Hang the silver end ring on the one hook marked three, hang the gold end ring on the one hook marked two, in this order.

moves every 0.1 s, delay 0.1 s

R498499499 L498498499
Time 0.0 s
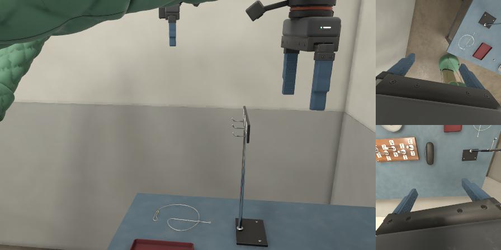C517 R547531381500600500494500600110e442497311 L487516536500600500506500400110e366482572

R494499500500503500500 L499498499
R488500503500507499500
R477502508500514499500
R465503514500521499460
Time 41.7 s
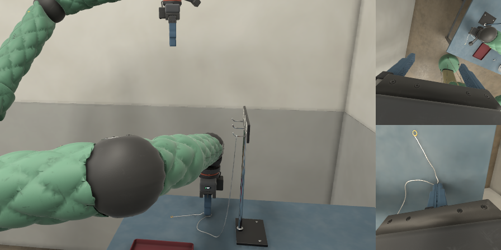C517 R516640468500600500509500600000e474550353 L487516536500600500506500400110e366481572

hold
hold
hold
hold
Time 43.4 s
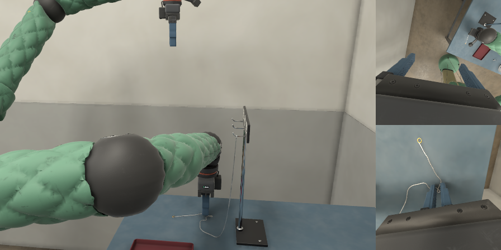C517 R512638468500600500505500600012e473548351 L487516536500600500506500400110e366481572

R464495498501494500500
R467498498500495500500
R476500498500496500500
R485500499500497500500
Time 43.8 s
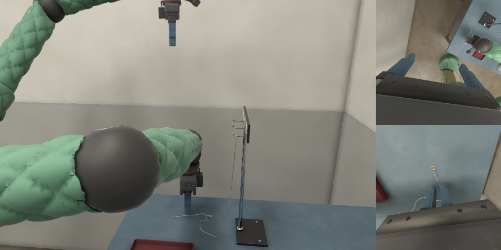C517 R497637467500600500497500600012e473545348 L487515536500600500506500400110e366481572

R493499499
hold
hold
hold
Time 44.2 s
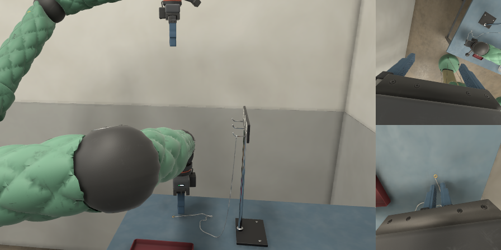C517 R495637467500600500495500600012e473545348 L487516536500600500506500400110e366481572

R499503499
R500508499
R500509499500499501500
R500507499
R499504499
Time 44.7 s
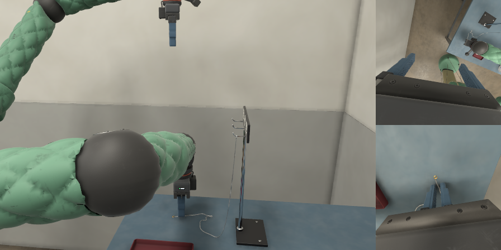C517 R495640467499600500494500600012e473548348 L487516536500600500506500400110e366481572

R498502499
hold
hold
hold
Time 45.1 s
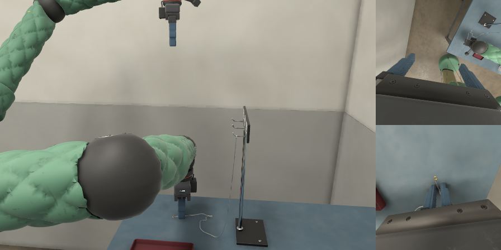C517 R495641467500600500494500600012e473548348 L487516536500600500506500400110e366481572

R499500499500500500497
hold
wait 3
R499500499500500500497
hold
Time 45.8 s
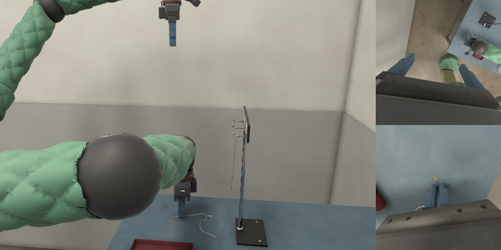C517 R495641467500600500494500600001e473548348 L487516536500600500506500400110e366481572

hold
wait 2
R499496499500500500496
R499490499
R499479499e499494503
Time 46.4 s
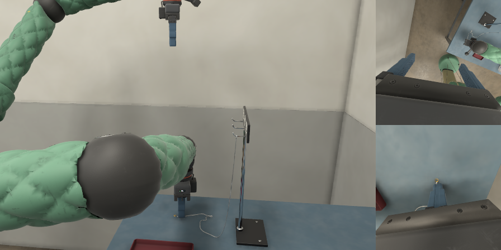C517 R495641467500600500494500600000e473547348 L487516536500600500506500400110e366481572

R498473499e498489502
R499474499
R499479498
R499488498
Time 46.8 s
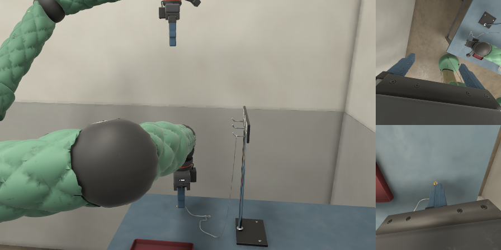C517 R495632467500600500494500600000e472542347 L487515536500600500506500400110e366481572

hold
hold
hold
hold
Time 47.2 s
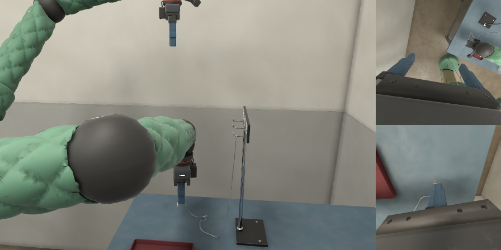C517 R495629467500600500494500600000e472541347 L487516536500600500506500400110e366481572

hold
hold
hold
R501492498500507500500
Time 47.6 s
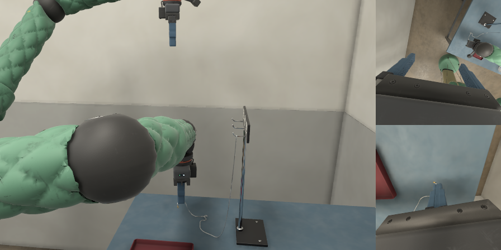C517 R495629467500600500494500600000e472541347 L487516536500600500506500400110e366481572

R503484497500515500500
R505473494500523500500
R506466492500531500500e494480499
R507463491500535499500
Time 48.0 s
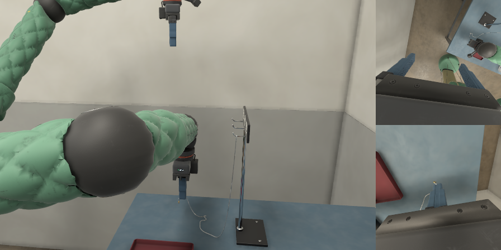C517 R497621466499600500521500598000e469534345 L487516536500600500506500400110e366481572

R506462491500536499500
R506462491501536500500
R506462490501535500500e491478499
R506462489500535500500e490476501
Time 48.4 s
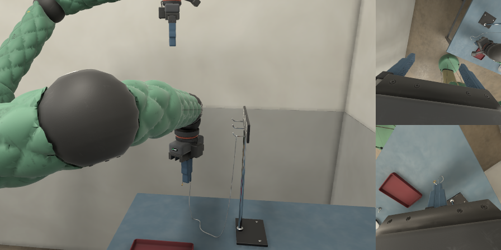C517 R500607463500600500563500578000e466526342 L487516536500600500506500400110e366481572

R505462490500535500500e490477501
R504463490500535500500e490478501
R504462489500536500500e489478501
R506463488500535500500e489479502
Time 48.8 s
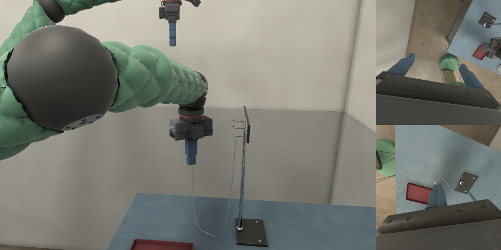C517 R503591458500600500594500534000e460513340 L487516536500600500506500400110e366481572

R508463488500536500500
R510465488500535500500
R513466488500535500500
R517468488500535500500e492485510
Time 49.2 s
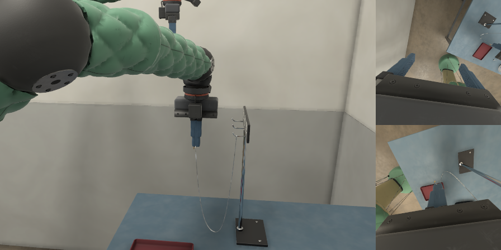C517 R506576454500600500598500481000e454502339 L487516536500600500506500400110e366481572

R521471488500533500500e493487512
R523474489500523500500e498495512
R525478488500513500500e503502511
R523484490
